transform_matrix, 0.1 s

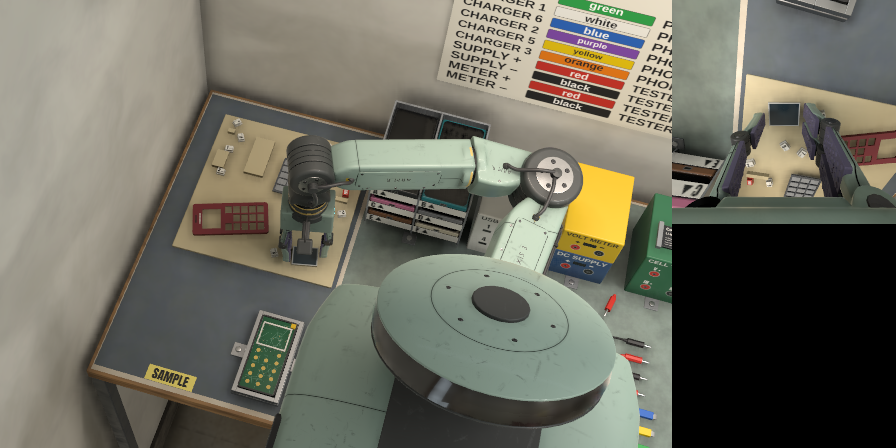R 482 278 42, 0 0 -100, -20 98 0, 48. Base. Camera -330 93 1525, 50 9 -86, 26 -96 5
matrix: -0.980 -0.197 -0.002 0.482 -0.197 0.980 -0.001 0.278 0.002 -0.001 -1.000 0.042; gripper: 0.048
base: 0.000 0.000 0.000

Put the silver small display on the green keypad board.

matrix: -0.980 -0.197 -0.001 0.482 -0.197 0.980 0.000 0.279 0.001 0.001 -1.000 0.028
